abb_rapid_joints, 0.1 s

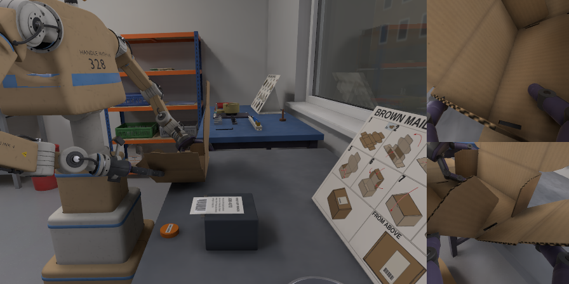R joints -8 53 -71 119 32 -7 98, 260 -146 68, 70 60 -39, 69 -70 18, 102, tips 0 -80 144, 0 38 146. L joints 27 41 -83 90 13 6 100, 385 84 40, 54 -78 -33, -80 -36 -48, 87, tips 0 46 145, 0 -58 147. Torso joints 530. Base. Camera 465 -898 364, -2 97 -26, 100 1 -3
T_ROB_R: MoveAbsJ [-8.4,52.7,-70.8,119.2,31.7,-6.9,97.9], vmax, fine, tool0;
T_ROB_R: g_MoveTo 101.6;
T_ROB_R: Set_thumb [0.0,-80.0,144.4];
T_ROB_R: Set_index [0.0,38.2,146.3];
T_ROB_L: MoveAbsJ [26.7,40.6,-83.1,90.1,13.3,5.8,100.1], vmax, fine, tool0;
T_ROB_L: g_MoveTo 87.0;
T_ROB_L: Set_thumb [0.0,45.9,145.3];
T_ROB_L: Set_index [0.0,-57.7,146.9];
Set_torso [530.2];
Set_base [0.0,0.0,0.0];

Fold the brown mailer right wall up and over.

T_ROB_R: MoveAbsJ [-6.0,52.2,-70.3,123.8,30.9,-13.4,89.2], vmax, fine, tool0;
T_ROB_R: g_MoveTo 101.3;
T_ROB_R: Set_thumb [0.0,-79.2,145.1];
T_ROB_R: Set_index [0.0,38.7,146.3];
T_ROB_L: MoveAbsJ [26.6,40.2,-83.8,89.6,13.6,4.8,97.9], vmax, fine, tool0;
T_ROB_L: g_MoveTo 85.1;
T_ROB_L: Set_thumb [0.0,61.9,144.3];
T_ROB_L: Set_index [0.0,-39.7,147.9];
